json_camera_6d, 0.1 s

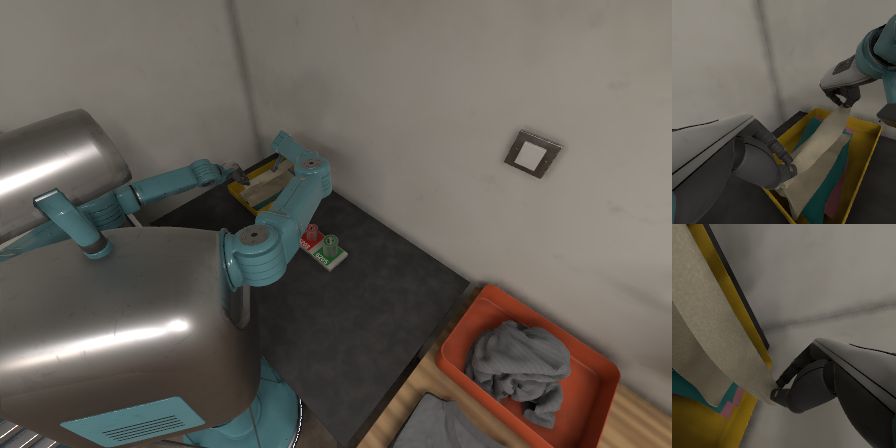R -183 -272 1260, 36 26 90, -63 -65 44, 0, tips 15 39 124, 17 53 125, 6 44 67. L -329 -157 1152, 47 42 78, 32 74 -59, 0, tips 15 -39 123, 16 -54 124, 7 -45 63. Base. Camera 903, 1 -65 -76
{"right": {"position": [-0.183, -0.272, 1.260], "rotation": [-0.695, 0.716, 0.065, -0.625, -0.646, 0.437], "gripper": 0.000, "thumb": [0.015, 0.039, 0.124], "index": [0.017, 0.053, 0.125], "middle": [0.006, 0.044, 0.067]}, "left": {"position": [-0.329, -0.157, 1.152], "rotation": [0.821, -0.528, -0.218, 0.319, 0.740, -0.592], "gripper": 0.000, "thumb": [0.015, -0.039, 0.123], "index": [0.016, -0.054, 0.124], "middle": [0.007, -0.045, 0.063]}, "base": [0.000, 0.000, 0.000]}

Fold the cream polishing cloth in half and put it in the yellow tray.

{"right": {"position": [-0.180, -0.282, 1.247], "rotation": [-0.700, 0.713, 0.039, -0.630, -0.643, 0.435], "gripper": 0.000, "thumb": [0.016, 0.041, 0.123], "index": [0.017, 0.051, 0.124], "middle": [0.006, 0.044, 0.066]}, "left": {"position": [-0.328, -0.169, 1.138], "rotation": [0.826, -0.518, -0.222, 0.310, 0.748, -0.587], "gripper": 0.000, "thumb": [0.016, -0.047, 0.121], "index": [0.018, -0.048, 0.122], "middle": [0.007, -0.045, 0.063]}, "base": [0.000, 0.000, 0.000]}
